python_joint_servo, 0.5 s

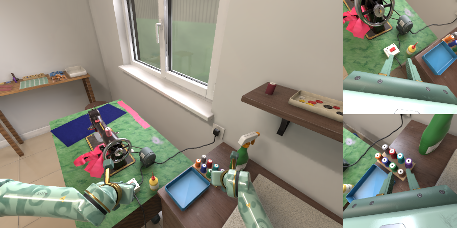R joints 25 -2 -28 82 158 72 -4, 567 -44 893, 64 18 -75, 26 -97 -1, 34. L joints 34 65 -74 136 31 -94 -61, 378 283 946, 66 14 -74, 21 -98 -1, 34. Torso joints 421. Base. Head 18 34. Camera 124 28 1477, 79 26 -56, 31 -95 0
right.servo_j([0.434, -0.039, -0.488, 1.427, 2.766, 1.253, -0.076])
right.gripper.move(0.034)
left.servo_j([0.597, 1.129, -1.296, 2.366, 0.533, -1.643, -1.057])
left.gripper.move(0.034)
torso.move(0.421)
base.move(0.000, 0.000, 0.000)
head.move(0.314, 0.594)

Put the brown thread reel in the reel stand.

right.servo_j([0.429, -0.027, -0.496, 1.478, 2.754, 1.307, -0.089])
head.move(0.314, 0.596)
